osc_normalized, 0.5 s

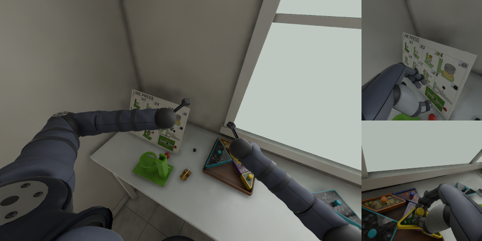R 574 -102 1029, 26 14 -96, 59 -81 5, 12, tips 15 33 124, 24 60 125, 6 60 125, -10 43 56, -22 41 51. L 527 266 1119, 30 -11 -95, -49 -87 -5, 34, tips 15 -22 125, 24 -71 126, 6 -71 125, -10 -40 66, -22 -39 60. Base. Camera 126 32 1596, 66 28 -69, 39 -92 0

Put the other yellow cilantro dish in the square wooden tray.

[0.350, 0.060, -0.161, -0.003, -0.004, -0.509, 0.99, 0.000, 0.000, 0.000, 0.000, 0.000, 0.000, 0.000, 0.000, 0.000, 0.000, 0.000, 0.000, 0.000, 0.000, 0.000, 0.000, 0.000, 0.000, 0.000, 0.000, 0.000, 0.28, 0.000, 0.000, 0.000, 0.000, 0.000, 0.000, 0.000, 0.000, 0.000, 0.000, 0.000, 0.000, 0.000, 0.000, 0.000, 0.000, 0.000, 0.000]
